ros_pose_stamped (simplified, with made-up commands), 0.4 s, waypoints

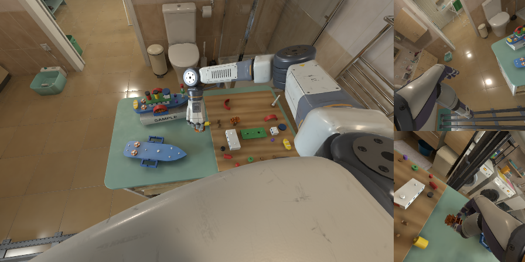R 446 -182 113, 0 -1 -100, -94 34 0, 6, tips 15 31 124, 15 61 125, 7 44 64, -10 41 57, -22 41 52. L 338 506 532, 0 0 -100, -100 0 0, 96, tips 15 12 123, 21 -106 124, 4 -106 125, -13 -107 122, -28 -104 102. Base. Head -23 60. Camera 112 -26 707, 46 -19 -87, -39 -92 0
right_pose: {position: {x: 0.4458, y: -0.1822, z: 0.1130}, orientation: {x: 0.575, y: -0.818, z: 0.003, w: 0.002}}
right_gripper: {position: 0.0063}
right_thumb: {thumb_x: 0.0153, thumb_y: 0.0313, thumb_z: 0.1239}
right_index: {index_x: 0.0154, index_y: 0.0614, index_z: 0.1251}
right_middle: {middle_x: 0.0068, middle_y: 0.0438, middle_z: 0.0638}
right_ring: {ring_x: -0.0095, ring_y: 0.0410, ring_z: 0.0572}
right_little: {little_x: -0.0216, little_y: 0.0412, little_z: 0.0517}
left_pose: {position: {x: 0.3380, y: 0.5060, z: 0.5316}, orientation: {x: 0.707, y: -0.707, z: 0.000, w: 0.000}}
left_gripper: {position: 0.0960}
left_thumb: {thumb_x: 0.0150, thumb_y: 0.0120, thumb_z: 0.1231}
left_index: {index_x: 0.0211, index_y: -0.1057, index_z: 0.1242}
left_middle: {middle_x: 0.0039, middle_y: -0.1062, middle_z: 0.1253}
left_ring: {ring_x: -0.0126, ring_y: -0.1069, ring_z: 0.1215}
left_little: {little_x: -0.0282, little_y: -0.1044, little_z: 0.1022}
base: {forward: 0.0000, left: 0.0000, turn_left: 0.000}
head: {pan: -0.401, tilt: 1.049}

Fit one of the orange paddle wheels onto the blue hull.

right_pose: {position: {x: 0.4271, y: -0.0800, z: 0.1136}, orientation: {x: 0.546, y: -0.838, z: 0.000, w: 0.001}}
right_gripper: {position: 0.0000}
right_thumb: {thumb_x: 0.0171, thumb_y: 0.0504, thumb_z: 0.1174}
right_index: {index_x: 0.0184, index_y: 0.0424, index_z: 0.1181}
right_middle: {middle_x: 0.0068, middle_y: 0.0443, middle_z: 0.0630}
right_ring: {ring_x: -0.0102, ring_y: 0.0436, ring_z: 0.0556}
right_little: {little_x: -0.0215, little_y: 0.0421, little_z: 0.0510}
left_pose: {position: {x: 0.3377, y: 0.5058, z: 0.5316}, orientation: {x: 0.707, y: -0.707, z: 0.000, w: 0.000}}
base: {forward: 0.0000, left: 0.0001, turn_left: 0.000}
head: {pan: -0.399, tilt: 1.048}
